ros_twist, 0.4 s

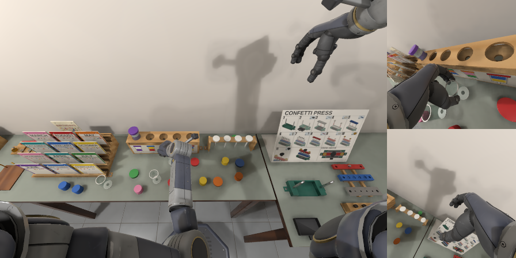R 505 -311 1359, 0 0 -100, 100 0 0, 78, tips 15 -1 124, 24 90 125, 6 94 125, -10 40 67, -21 39 60. L 482 114 891, 0 0 -100, -72 -70 0, 38, tips 15 -20 125, 23 -73 125, 6 -73 125, -10 -40 63, -21 -39 57. Base. Head 0 52. Camera 109 -2 1588, 61 0 -79, 0 -100 0

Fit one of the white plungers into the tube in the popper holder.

right_twist: {linear: {x: 0.040, y: 0.068, z: -0.136}, angular: {x: 0.00, y: 0.00, z: 0.00}}
right_gripper: {position: 0.056}
right_thumb: {thumb_x: 0.000, thumb_y: 0.021, thumb_z: 0.000}
right_index: {index_x: -0.001, index_y: -0.018, index_z: 0.000}
right_middle: {middle_x: 0.000, middle_y: -0.021, middle_z: 0.000}
right_ring: {ring_x: 0.000, ring_y: 0.000, ring_z: 0.000}
right_little: {little_x: 0.000, little_y: 0.000, little_z: 0.000}
left_twist: {linear: {x: 0.029, y: -0.010, z: 0.216}, angular: {x: 0.00, y: 0.00, z: -0.46}}
left_gripper: {position: 0.023}
left_thumb: {thumb_x: 0.000, thumb_y: 0.000, thumb_z: 0.000}
left_index: {index_x: 0.001, index_y: 0.004, index_z: 0.000}
left_middle: {middle_x: 0.000, middle_y: 0.000, middle_z: 0.000}
left_ring: {ring_x: 0.000, ring_y: 0.000, ring_z: -0.007}
left_little: {little_x: 0.000, little_y: 0.000, little_z: -0.006}
cmd_vel: {linear: {x: 0.000, y: 0.000}, angular: {z: 0.000}}
head: {pan: 0.00, tilt: 0.00}
